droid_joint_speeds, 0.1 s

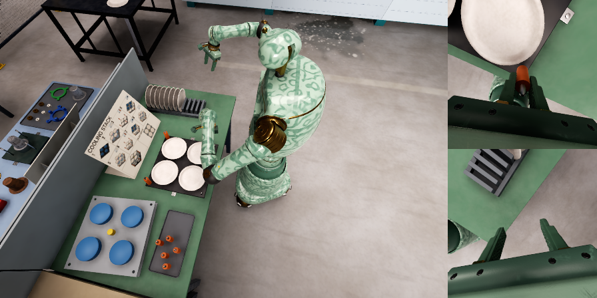R joints 67 71 -56 112 112 -101 18, 473 -356 219, 24 12 -96, 76 -64 11, 63. L joints 52 28 -67 118 105 -134 142, 361 95 84, 0 0 -100, 26 -97 0, 23. Torso joints 337. Base. Camera 132 708 1127, 12 -47 -87, -98 -21 -2

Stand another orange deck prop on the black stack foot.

[0.00, 0.00, 0.00, 0.00, 0.00, 0.00, 0.00, 0.43, -0.11, 0.01, -0.06, 0.08, -0.14, 0.04, 0.03, 1.00, 0.000, 0.000, 0.000, 0.00]
